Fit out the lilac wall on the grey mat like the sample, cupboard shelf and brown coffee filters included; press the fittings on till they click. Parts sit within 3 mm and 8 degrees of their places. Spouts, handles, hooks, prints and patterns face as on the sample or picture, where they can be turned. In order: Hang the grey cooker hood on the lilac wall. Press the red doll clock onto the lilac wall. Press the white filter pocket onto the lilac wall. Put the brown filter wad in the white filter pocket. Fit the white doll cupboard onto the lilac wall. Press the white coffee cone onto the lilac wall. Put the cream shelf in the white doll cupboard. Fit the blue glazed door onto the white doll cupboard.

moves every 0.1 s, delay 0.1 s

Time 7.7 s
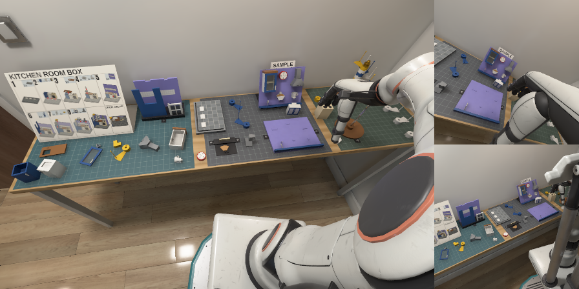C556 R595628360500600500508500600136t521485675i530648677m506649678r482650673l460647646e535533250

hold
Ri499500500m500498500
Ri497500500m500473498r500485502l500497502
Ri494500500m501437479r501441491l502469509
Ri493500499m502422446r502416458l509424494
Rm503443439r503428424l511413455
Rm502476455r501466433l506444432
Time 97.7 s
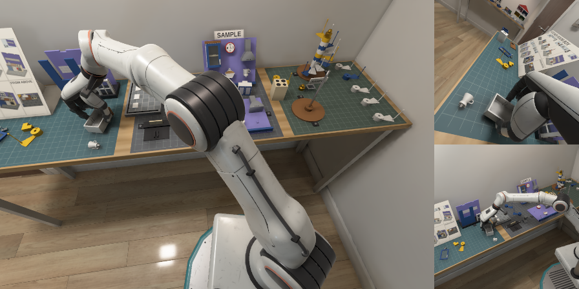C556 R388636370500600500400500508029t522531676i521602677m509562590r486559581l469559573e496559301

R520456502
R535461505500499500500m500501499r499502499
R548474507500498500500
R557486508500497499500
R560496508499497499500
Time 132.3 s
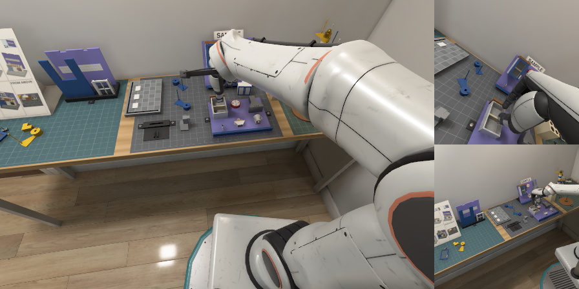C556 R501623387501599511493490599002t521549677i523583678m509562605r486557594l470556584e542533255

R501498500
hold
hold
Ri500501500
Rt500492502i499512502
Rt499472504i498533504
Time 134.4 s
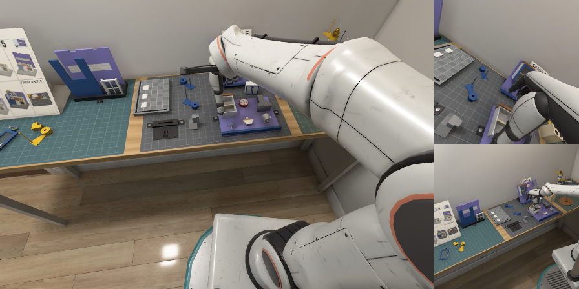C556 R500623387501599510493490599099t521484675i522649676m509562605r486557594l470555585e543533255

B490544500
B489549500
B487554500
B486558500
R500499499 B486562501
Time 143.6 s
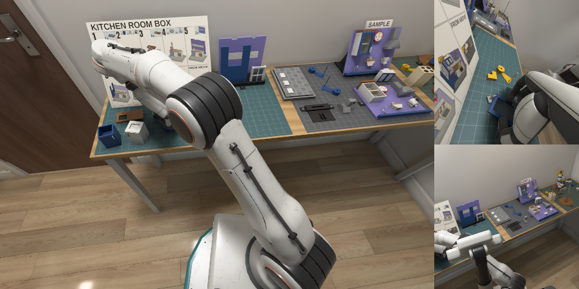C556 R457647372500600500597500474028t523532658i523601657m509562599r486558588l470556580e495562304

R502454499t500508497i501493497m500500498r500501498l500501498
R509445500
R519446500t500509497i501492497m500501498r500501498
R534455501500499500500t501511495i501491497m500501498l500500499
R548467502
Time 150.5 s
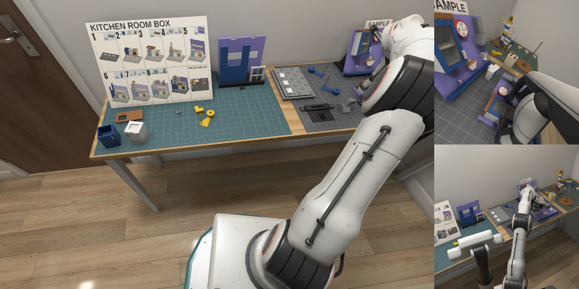C556 R662638410497599513599501515029t524532656i524601657m509564590r486561580l468559573e575557307

R499507499
R499508499
R499509499
R500499500500500500500
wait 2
R499500499500500501500
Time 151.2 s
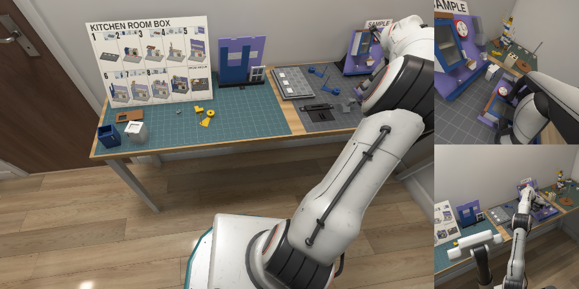C556 R662638410498599513599500515029t524532656i524601657m509564590r486561580l468559573e575556307

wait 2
Rt501517494i502485495m500500499r500500499l500500499
Rt500508498i501493498
Rt500500501i500500501m500500501r500500501l500500501
Rt499499502i500501502m500500501r500500501l500500501
Rt499499503i499502505
Rt501497505i499502505
Rt501495508i498504508
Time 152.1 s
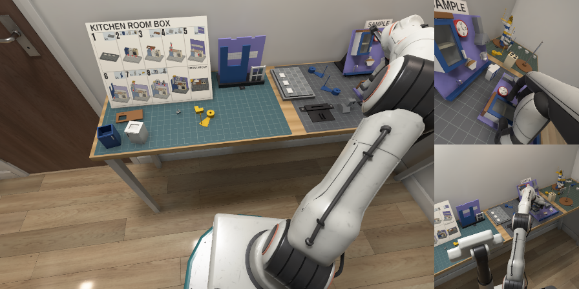C556 R662638410497599513599501515031t523531659i523603660m509564590r486561581l468559573e575557307

Rt498493513i499508514m500498506r500498505l502497503
Rt496494511i499507513m500499508r500499506l501499504
Rt496497506i500503506m500500508r500499504l502498507
Ri500499499m500500508r500496505l501499505
Rt501500500m500499507r500497505l500500504
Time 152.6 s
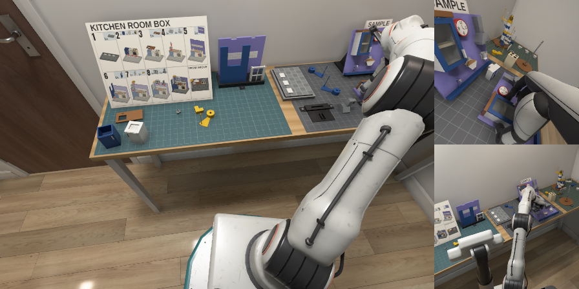C556 R662639410497599513599501515043t520523673i521611675m509563599r486559586l469557579e575557307

Rt502498500r500498505l500500502
R499495499t501501499m500500503r500500503l500500502
R499491499r500500503
R499483500t499502499r500501502l501500502
R500477500t500499500r500501502l501499502
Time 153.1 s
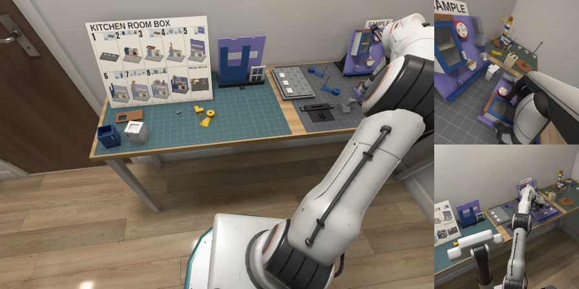C556 R662637410497599513599501515041t521524672i521610673m509562605r486556592l469557583e574556307

R500473499t500499500
R500474499
R499479499
R499486499
R499492500
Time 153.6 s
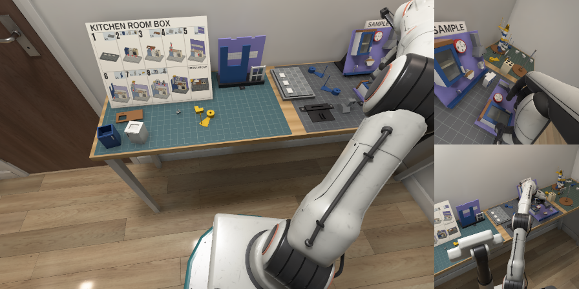C556 R662625410497599513599501515041t521523672i521610673m509562605r486557594l470556584e574555306

hold
hold
R500499499
hold
hold
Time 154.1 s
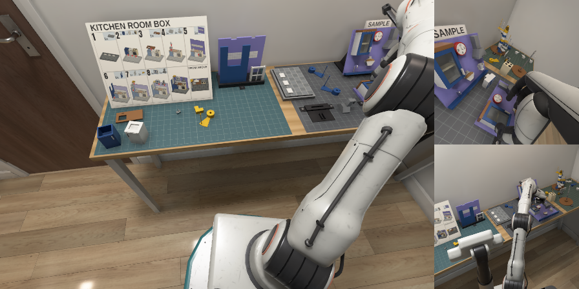C556 R662623410497599513599501515041t521523672i521610673m509562605r486557594l470556585e574555306

hold
hold
hold
hold
hold
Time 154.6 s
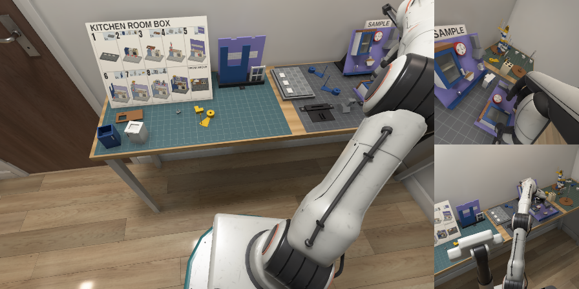C556 R662623410497599513599501515041t521523672i521610673m509562605r486557594l470556585e574555306

done
